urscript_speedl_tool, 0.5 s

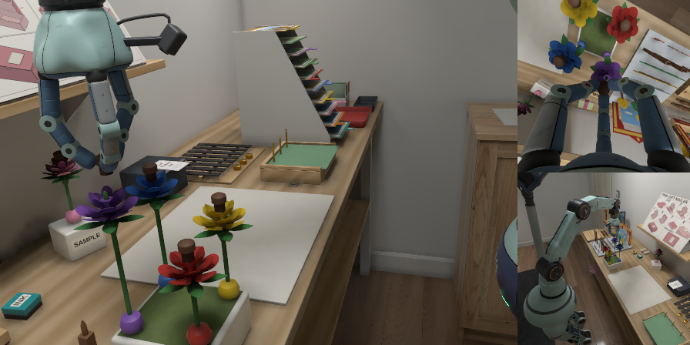R -179 148 473, -2 100 3, -46 2 -89, 15, tips 0 -16 146, 14 7 146, -13 8 146. Base. Camera 1236, -3 36 93, 100 7 0

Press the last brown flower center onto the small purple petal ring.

speedl(in_tool([-0.002, 0.009, 0.004, 0.00, 0.00, 0.00]), a=5)
rq_move(255)
set_thumb([0.000, 0.000, 0.000])
set_index([0.000, 0.000, 0.000])
set_middle([0.000, 0.000, 0.000])
set_base([0.000, 0.000, 0.000])
